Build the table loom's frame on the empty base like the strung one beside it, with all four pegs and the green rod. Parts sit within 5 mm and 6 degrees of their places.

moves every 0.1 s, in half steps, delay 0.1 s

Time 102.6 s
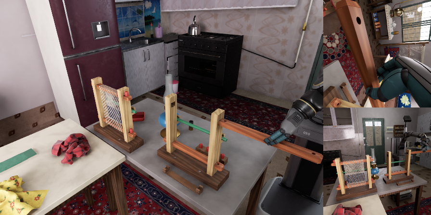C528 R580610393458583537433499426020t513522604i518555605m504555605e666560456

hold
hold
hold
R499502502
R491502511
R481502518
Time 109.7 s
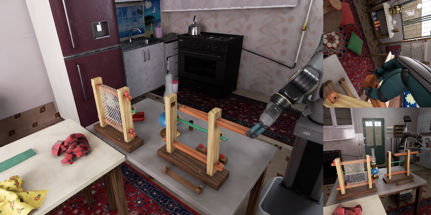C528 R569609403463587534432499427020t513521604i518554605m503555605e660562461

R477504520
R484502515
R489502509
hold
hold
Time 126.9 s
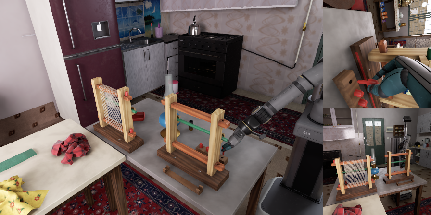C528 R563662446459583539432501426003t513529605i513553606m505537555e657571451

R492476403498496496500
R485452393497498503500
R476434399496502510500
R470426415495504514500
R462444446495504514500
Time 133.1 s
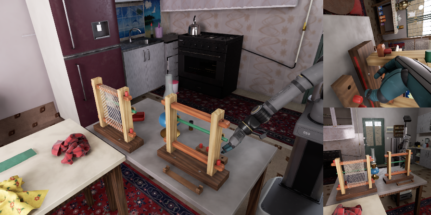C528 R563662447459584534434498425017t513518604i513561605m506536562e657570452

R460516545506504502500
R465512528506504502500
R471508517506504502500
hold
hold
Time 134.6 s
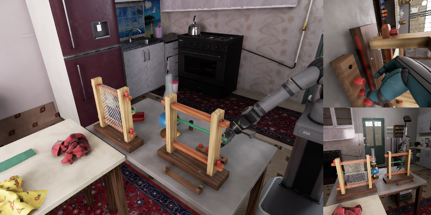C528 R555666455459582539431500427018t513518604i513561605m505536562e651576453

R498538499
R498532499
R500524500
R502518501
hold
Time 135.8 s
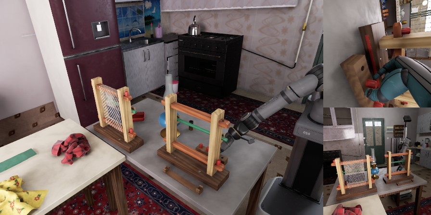C528 R555673455459582539431500427014t513521604i513558605m506536562e649582450

Rt500504500i500495500
Ri500495500
Rt500504500i501494500
Rt500504500i501494500
Rt500501500i500498500
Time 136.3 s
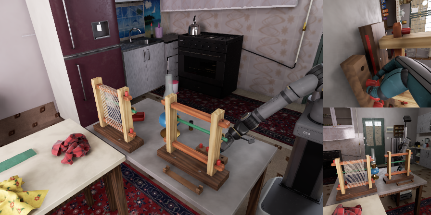C528 R555673455459582539431500427006t513525604i513552606m506536562e649582450

Rt500505499i500494498m500500499
Rt501510497i501490496m500500497
Rt501513496i502488495
R500500500m500500497
R500498500t501514496i502488496m500500497
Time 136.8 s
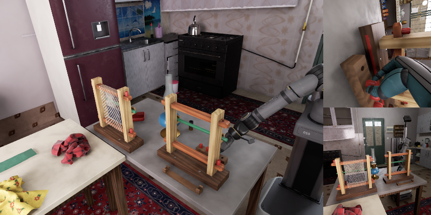C528 R555673455459582539431500427004t513526605i513550605m506537560e649582450

R500492500
R500486500m500500497
R500480500
R500474500
R500470500m500500498
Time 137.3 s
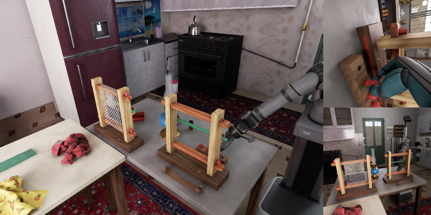C528 R555671455459582539432500427003t513527605i513550606m506537556e649580451

R500466500
R500466500
R500470500m500501498
R500476500
R500484500
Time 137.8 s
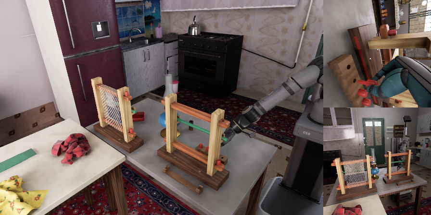C528 R555664455459582539431500427003t513527605i513550606m506537554e651574454

R500490503
R500496500
hold
hold
hold
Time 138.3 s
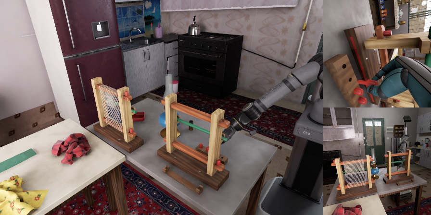C528 R555661455459582539431500427004t513527605i513550606m506538553e652572456

R508484497500502503500
R517464493503502505500
R526436488505504510500
R533416484506504511500
R538394475505506510500
R537376464503506508500
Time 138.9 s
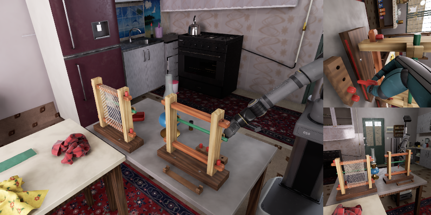C528 R559652454456579542430499428004t513527605i513550606m506538553e659567453

R531366453502506507500
R519364442502506504500
R505368430500504500500
R493372420498502496500
R482376412497498495500
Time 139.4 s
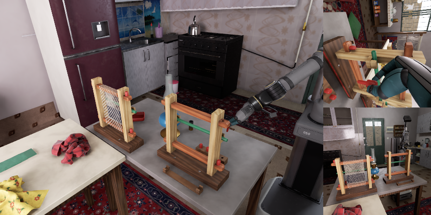C528 R564625444454577545428497431004t513527605i513550606m506538553e671555461

R474382405494494492500
R468392406495492490500
R465406413495492490500
R460434436495492493500
R456462459495494496500
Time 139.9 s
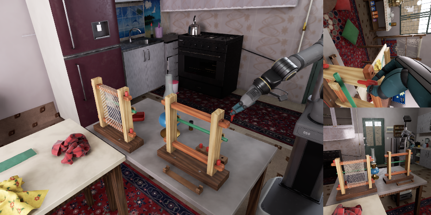C528 R559601425457580541430499429004t513527605i513550606m506538553e665558463

R457488486497496497500
R462504501
R472510507
R479510508
hold
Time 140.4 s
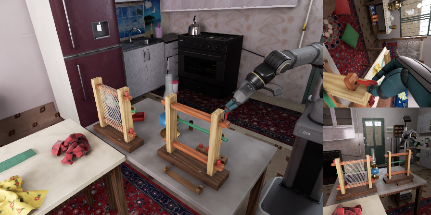C528 R551596420458582539432500427004t513527605i513550606m506538553e656566460

R495506503
hold
hold
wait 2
R500506503
R500508503
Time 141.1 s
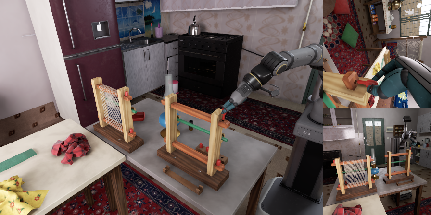C528 R550597421458582539432499427004t513527605i513550606m506538553e655567460

R500510503
R502510501
R500512500
R500514500
R500516500
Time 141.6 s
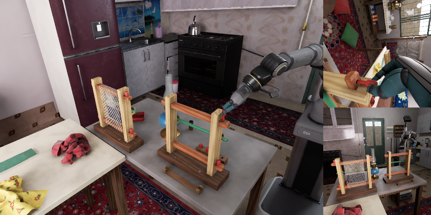C528 R550598421458582539432499427004t513527605i513550606m506538553e655566460

R500516500t502513496
R500516500
R500518500
R500518500
R500516500
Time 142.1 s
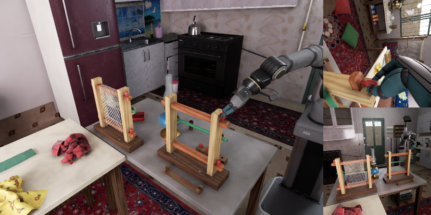C528 R550601421458582539432499427004t513527605i513550606m506538553e655566460

R500516500
R500516500
R500516500
R499514502
hold
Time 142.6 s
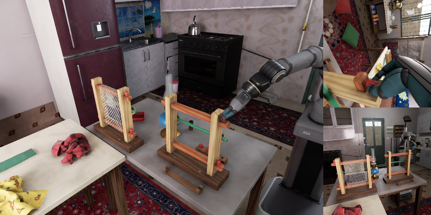C528 R550604421458582539432499427004t513527605i513550606m506538553e656566460

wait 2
Rt502510497i502490497
R500504500t501503499i501497499
Rt500499500i500501500
Rt500499500
Rt500498500i499502500
Rt500498500i499502500
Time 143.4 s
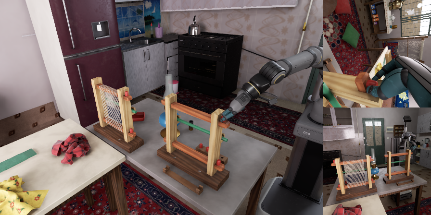C528 R550605421458582539432499427006t513525605i513552606m506538553e656566460

Rt500494500i499506500m500500501
Rt500493500i500508500m500500502
Rt500495500m500499506
Rm500499504
Ri500501500m500499506
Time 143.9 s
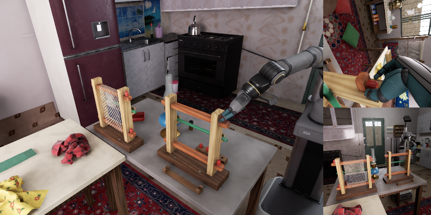C528 R550605421458582539432499427017t513519605i513560606m506537556e656566460

Rm499500505
R501500498
R509490492
R519476485m500500501
R525458477
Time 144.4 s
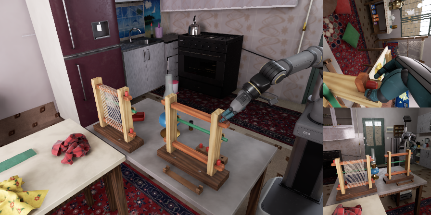C528 R551604420458582539432499427017t513518605i513561606m505537562e656566460

R528446474
R520442480
R512444489
R504454498
R502468501
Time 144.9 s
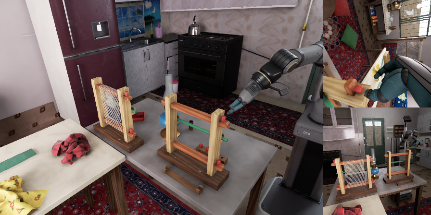C528 R555593416458582539432499427017t513518605i513561606m505536562e658565459

R499482502
hold
hold
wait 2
B500499500
B500495500
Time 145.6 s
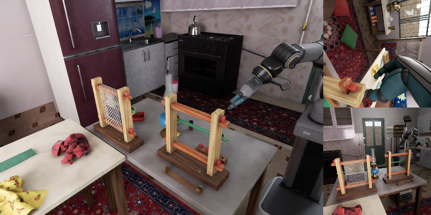C528 R555589416458582539432499427017t513518605i513561606m505536562e657565458

B500489500
B500483500
B500477500
B500472500
B500466500
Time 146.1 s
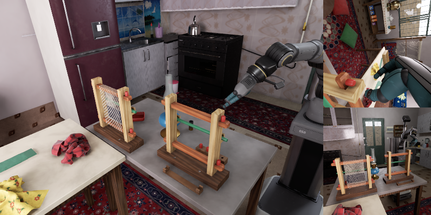C528 R551589420458582539432499427017t513518605i513561606m505536562e653565462

B500461500
B500455500
B500450500
B500445500
B500441500
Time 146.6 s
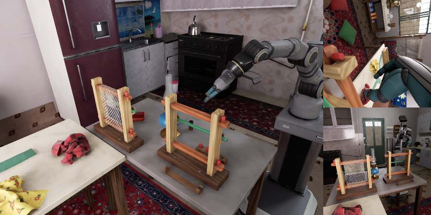C528 R536589434458582539432499427017t513518605i513561606m505536562e638565476

B500437501
B500434501
B500431500
B499427500
B499424500
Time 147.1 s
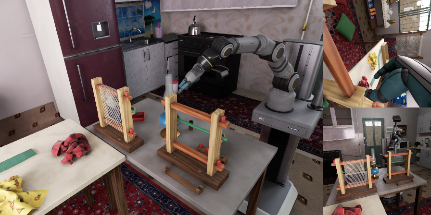C528 R513589455458582539432499427017t513518605i513561606m505536562e615565498

B500422500
B500421500
B500420501
B500419501
B500419500
